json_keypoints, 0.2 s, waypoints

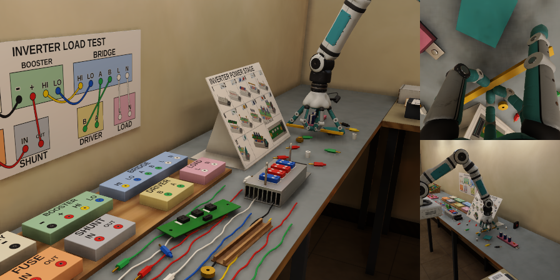R 534 -130 26, 0 5 -100, -4 100 5, 12, tips 0 -14 132, 101 -33 139, 7 12 132, -7 12 132, -103 -33 138. Base. Camera 99 1610 523, 43 -85 -30, -89 -46 5
{"arm": {"points": [534.4, -136.3, 145.9, 534.4, -146.2, 25.2, 533.2, -113.9, 26.9], "thumb": [0.0, -14.2, 132.0], "index": [101.4, -33.0, 138.9], "middle": [7.4, 12.0, 132.2], "ring": [-7.5, 12.1, 132.0], "little": [-102.7, -33.2, 138.0]}, "base": [0.0, 0.0, 0.000]}

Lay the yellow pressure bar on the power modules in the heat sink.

{"arm": {"points": [508.2, -101.1, 171.2, 508.3, -104.8, 50.9, 505.7, -85.0, 51.9], "thumb": [0.0, -6.4, 126.4], "index": [99.9, -32.4, 140.5], "middle": [4.7, 4.9, 127.1], "ring": [-4.7, 5.0, 126.9], "little": [-98.6, -31.8, 140.4]}, "base": [0.0, 0.2, 0.000]}
